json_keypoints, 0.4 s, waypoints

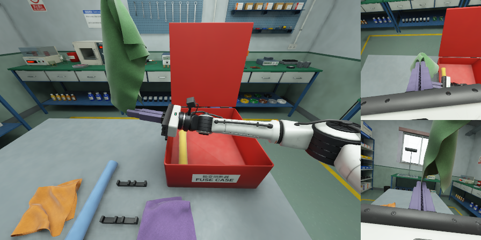R 510 169 1092, 9 99 14, 100 -9 0, 2. L 515 158 1397, 67 12 -73, 17 -99 -1, 2. Base. Head 0 36. Camera 157 0 1317, 81 0 -59, 0 -100 0
{"right": {"points": [499.1, 50.9, 1075.5, 499.1, 170.2, 1092.1, 521.0, 168.2, 1092.1]}, "left": {"points": [435.2, 144.1, 1485.0, 517.3, 147.3, 1396.8, 513.5, 169.4, 1397.0]}, "base": [0.0, 0.0, 0.000], "head": [0.001, 0.630]}

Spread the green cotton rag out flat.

{"right": {"points": [497.5, 40.4, 1087.2, 500.0, 160.3, 1098.6, 520.0, 158.2, 1098.6]}, "left": {"points": [434.7, 150.0, 1482.4, 516.6, 150.8, 1393.8, 513.3, 174.3, 1394.1]}, "head": [0.001, 0.632]}
